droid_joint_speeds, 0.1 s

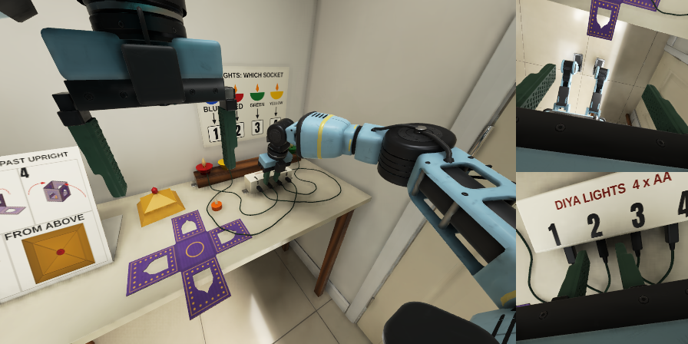R joints -42 140 70 64 98 -71 24, 701 -358 841, 25 -1 -97, -1 -100 0, 34. L joints 160 2 -81 74 123 -107 80, 429 -48 1104, 0 0 -100, 0 -100 0, 110. Torso joints 277. Base. Camera 232 -44 1202, 76 -42 -50, -48 -88 0

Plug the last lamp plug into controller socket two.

[0.43, -0.20, 0.00, 0.42, 0.06, -0.33, 0.18, 0.69, 0.00, 0.00, 0.00, 0.00, 0.00, 0.00, 0.00, 0.00, 0.000, 0.000, 0.000, 0.00]
